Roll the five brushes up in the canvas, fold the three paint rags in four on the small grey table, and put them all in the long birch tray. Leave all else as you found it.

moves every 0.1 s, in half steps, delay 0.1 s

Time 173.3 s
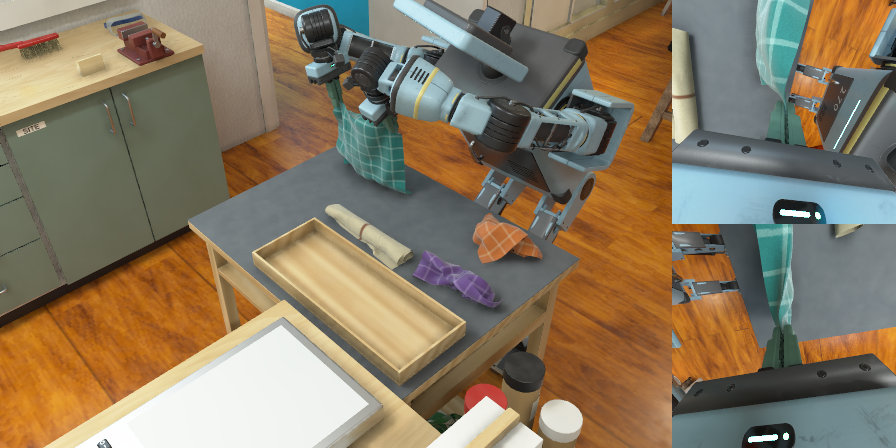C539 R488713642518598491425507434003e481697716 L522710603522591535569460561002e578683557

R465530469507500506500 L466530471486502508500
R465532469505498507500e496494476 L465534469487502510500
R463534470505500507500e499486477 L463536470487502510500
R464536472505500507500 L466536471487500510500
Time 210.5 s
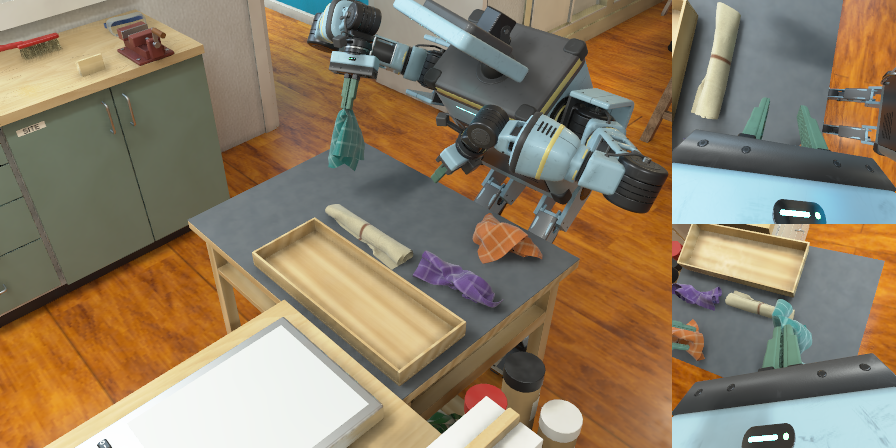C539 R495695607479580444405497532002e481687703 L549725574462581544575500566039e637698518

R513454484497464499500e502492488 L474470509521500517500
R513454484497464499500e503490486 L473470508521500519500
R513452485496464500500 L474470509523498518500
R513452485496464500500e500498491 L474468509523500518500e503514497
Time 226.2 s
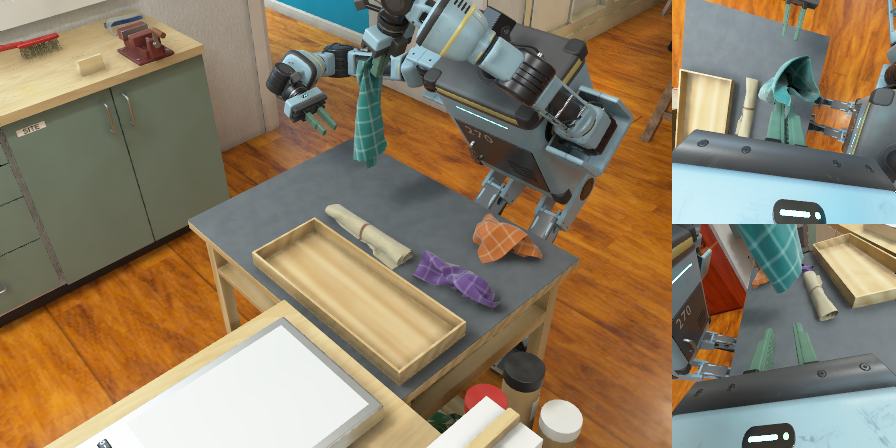C539 R482726634561537431425500434026e487724737 L514670598475593529575500566002e589661566

hold
hold
hold
hold
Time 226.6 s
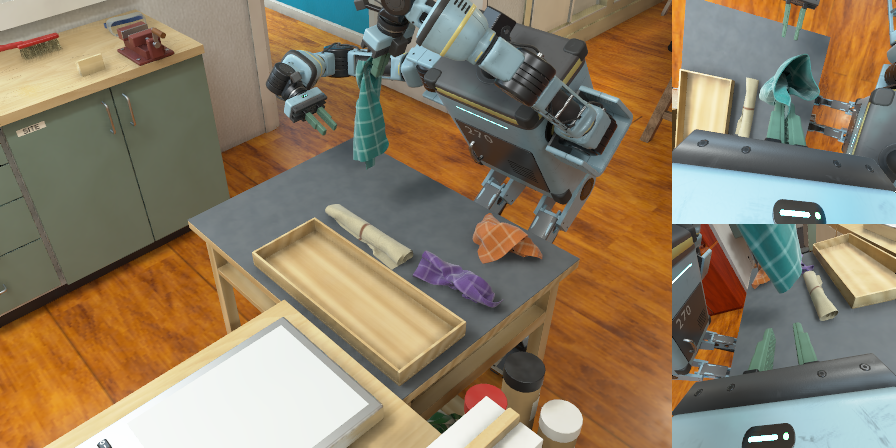C539 R482726634561537431425500434026e487724737 L514670598475593529575500566002e589661566

hold
hold
R504500498500504500500 L500500500501494497500
R508502499500506500500 L499500498503488497500
R512502497500508500500 L497500499505484496500
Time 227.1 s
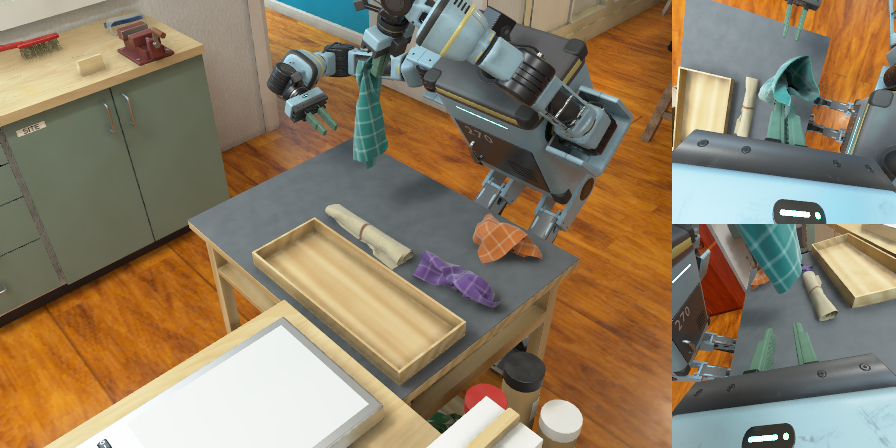C539 R483726634560537429424500435026e488723737 L514670598476593529573498568002e589661566

R514500496500508500500 L497502499507480495500
R514500496500510500500 L497502499508476492500
R517502495500512500500 L499500498509472492500
R520502496500514500500 L499500498509470492500
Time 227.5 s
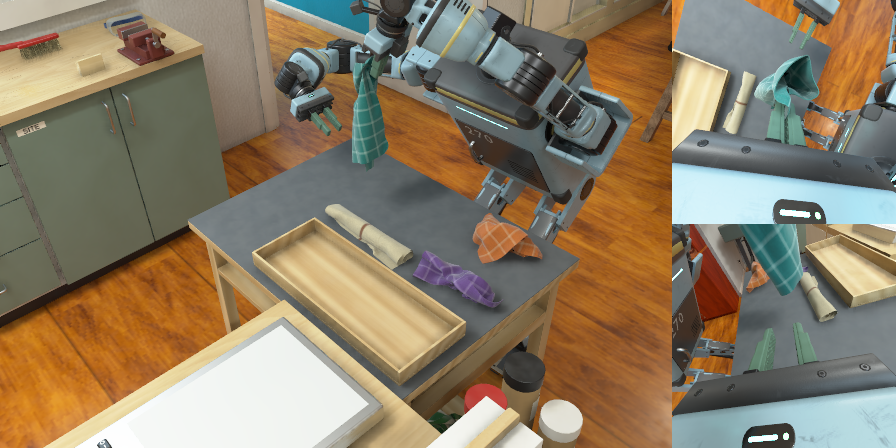C539 R486726633555537426420500441026e490722741 L513670597475592530561491579002e589661566

R520500496500514500500 L497502497509470492500
R519500494500514500500 L496502495511468491500
R519502494500516500500 L496502495511468491500
R519502494500516500500 L497502497511468491500
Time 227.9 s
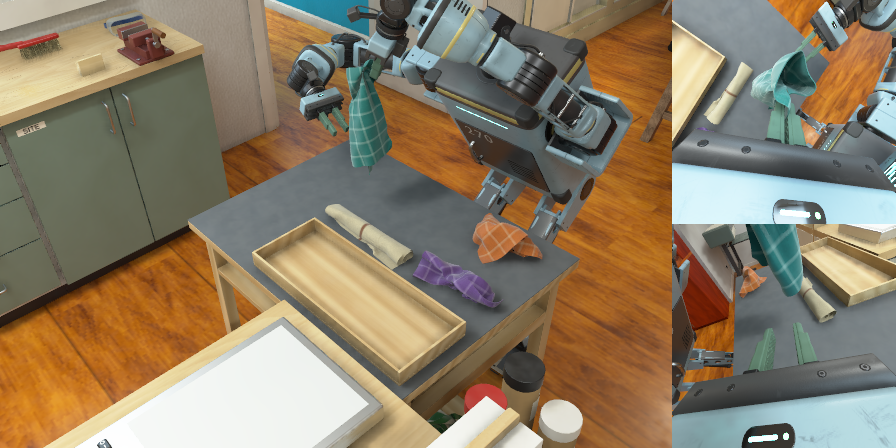C539 R490727632547537420414500450026e493719746 L512670597474591531540481589002e590661565

R522502495500514500500 L497500499511466491500
R520502496500514500500 L497500497510466489500
R519502494500514500500 L497500497511468491500
R517500495500514500500 L497502499509472492500e497508493
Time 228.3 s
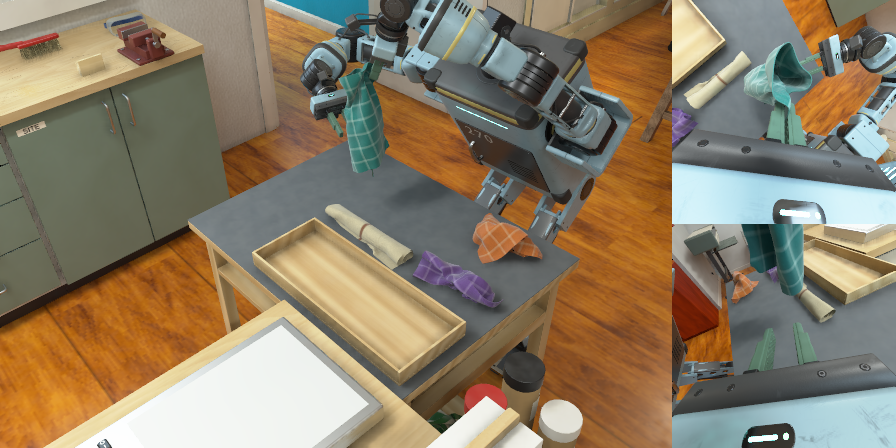C539 R494727631537537415408500460026e497716750 L512671596473591532516471594002e591660564

R517500495500512500500 L498502496508474492500
R515502495500512500500 L497502497508476492500
R514502496500510500500 L497500499508478494500
R513500499500508500500 L497500499507482495500
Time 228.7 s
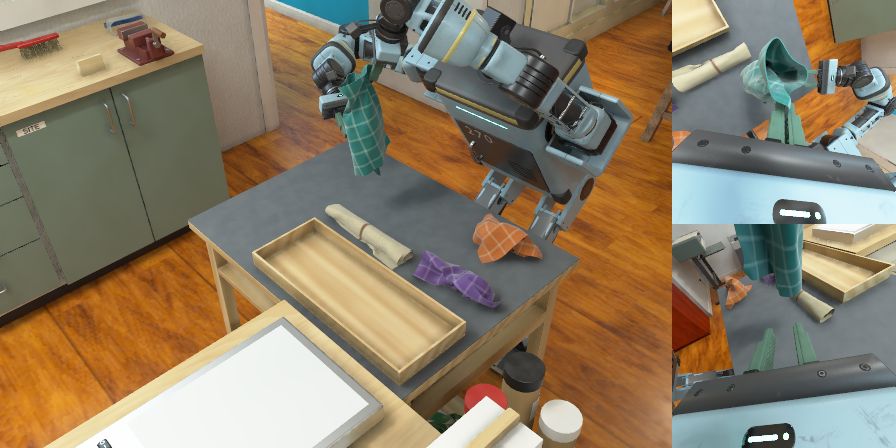C539 R498727630529537412405500469026e499714753 L511671596472590533495464593002e591661563

R508500499500506500500 L498500496505486496500
R504500500 L499500498501492497500
R502500499
L500500500500500500500
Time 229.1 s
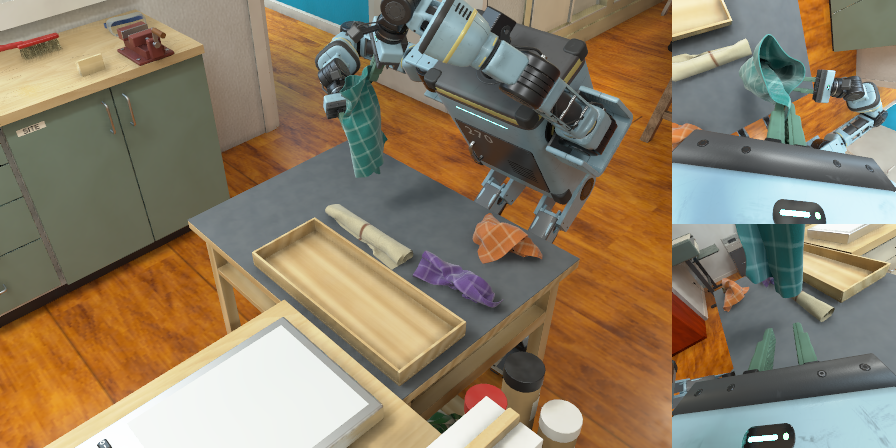C539 R500727629526537411404500472026e501713754 L511671595471590533486462592002e591661563

L500500500
hold
hold
hold
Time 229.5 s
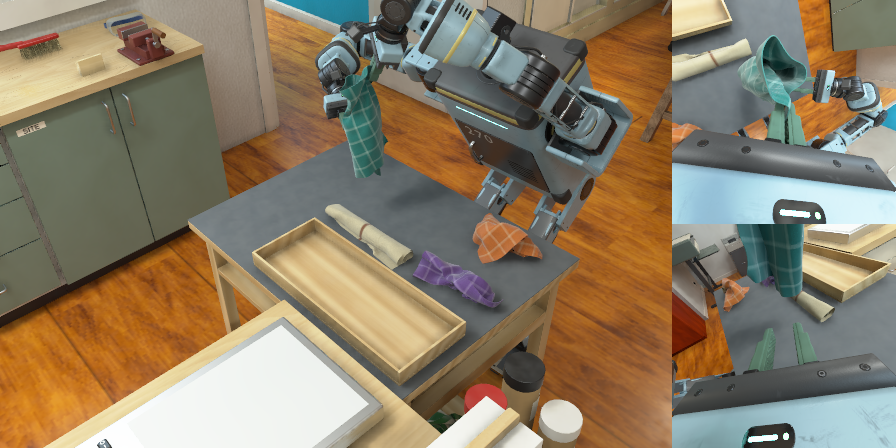C539 R500727629526537411404500472026e500713754 L511671595471590533487462592002e591661563

hold
hold
hold
hold
hold
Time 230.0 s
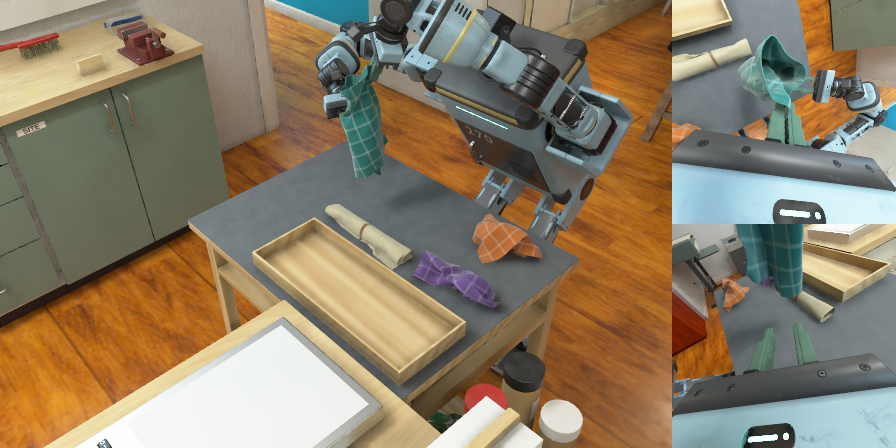C539 R500727629526537411404500472026e500713754 L511671595471590533487462592002e591661563

hold
hold
hold
hold
hold
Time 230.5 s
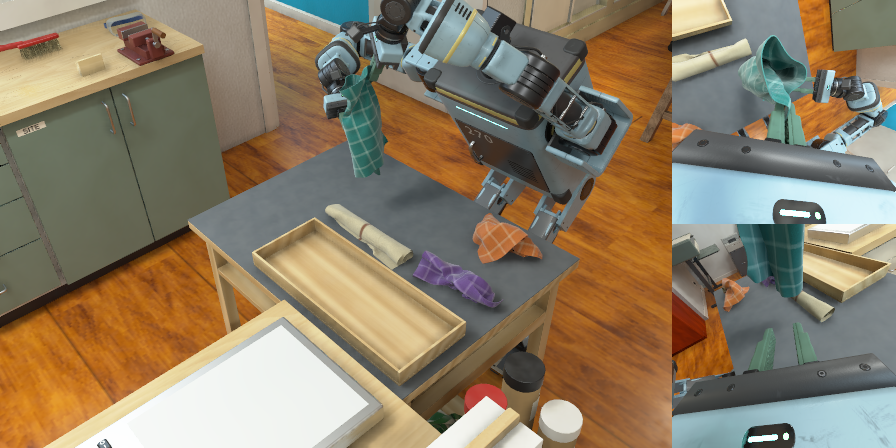C539 R500727629526537411404500472026e500713754 L511671595471590533487462592002e591661563

hold
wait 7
R500498500
R506494493500502500500
R513486484
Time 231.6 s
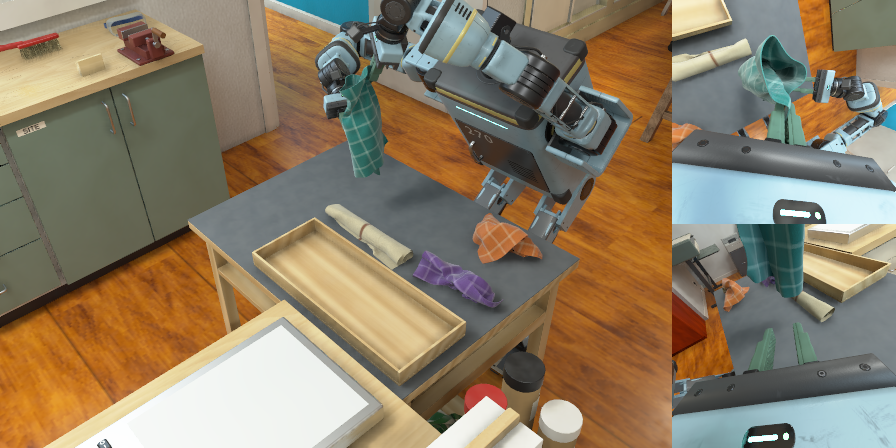C539 R500727629526537411404500472026e500713754 L511671595471590533487462592002e591661563

R518480477498504501500
R523476473498506501500
R528472468497506499500
R529470468497506499503
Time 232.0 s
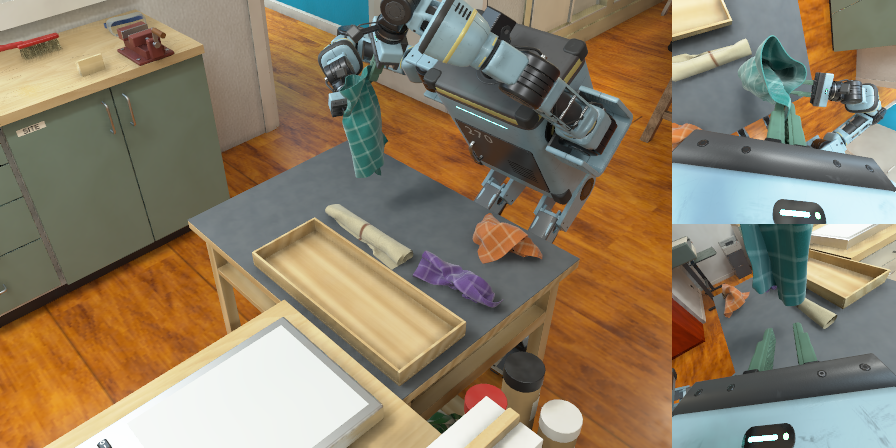C539 R503723625523537410403500475026e497716750 L511671595471590533487462592002e591661563

R529468466497508499500
R529468466499508498500
R528470468497506499500e468508453
R525472472498506501500e471502454
